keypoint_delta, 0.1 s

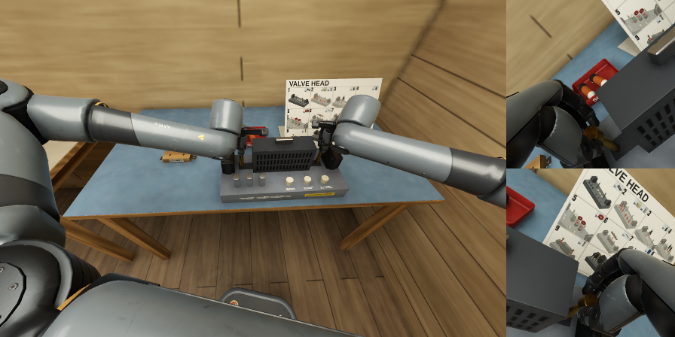R 255 410 465, 1 100 0, 19 0 98, 16, tips 17 32 123, 25 64 124, 6 64 124, -13 41 60. L -42 410 448, 0 100 0, -2 0 -100, 16, tips 17 -31 123, 25 -63 124, 6 -62 124, -13 -40 60. Camera 1357, 0 75 66, 100 0 0

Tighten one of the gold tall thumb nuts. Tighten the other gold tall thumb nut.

R501499500493501519506500482t502518494i499490497m500490496r500501498 L500499501490500520509500485t501484495i499507498m500507497r500499498
